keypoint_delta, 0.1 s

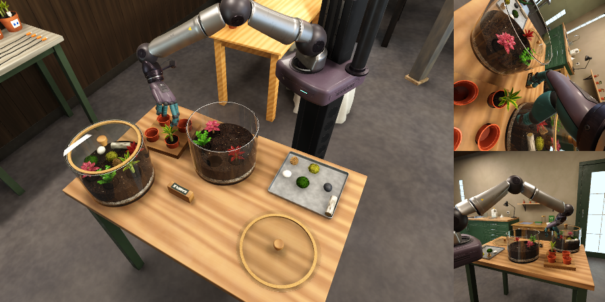R -264 754 836, -23 94 -25, 72 -1 -69, 80, tips 15 -1 124, 24 94 126, 6 94 125, -10 40 66, -21 39 59. Base. Camera 930, -3 75 66, 100 4 0

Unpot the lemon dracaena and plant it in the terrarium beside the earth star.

R501514500502499496496499502t500500500i500500500m500500500r500500500l500500500 B500500500
